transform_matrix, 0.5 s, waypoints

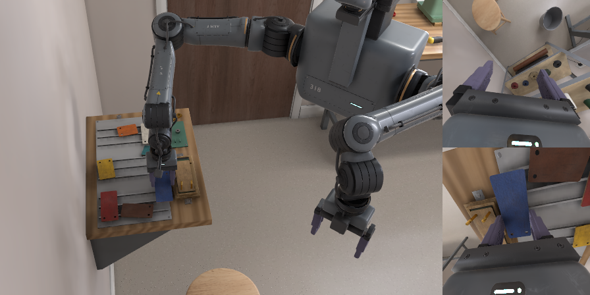R 444 -398 54, 1 0 -100, 69 -72 0, 53. L 584 220 413, 0 0 -100, 0 100 0, 94. Base. Camera 1282 328 1331, -60 -37 -71, -56 83 5
right matrix: 0.723 0.691 0.007 0.444 0.691 -0.723 0.003 -0.398 0.007 0.003 -1.000 0.054; gripper: 0.053
left matrix: -1.000 -0.001 -0.001 0.584 -0.001 1.000 0.000 0.220 0.001 0.000 -1.000 0.413; gripper: 0.094
base: 0.000 0.000 0.000

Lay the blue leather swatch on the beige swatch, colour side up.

right matrix: 0.995 -0.096 0.000 0.423 -0.096 -0.995 0.000 -0.386 0.001 0.000 -1.000 0.078; gripper: 0.049
left matrix: -1.000 0.000 -0.001 0.584 0.000 1.000 0.000 0.219 0.001 0.000 -1.000 0.412
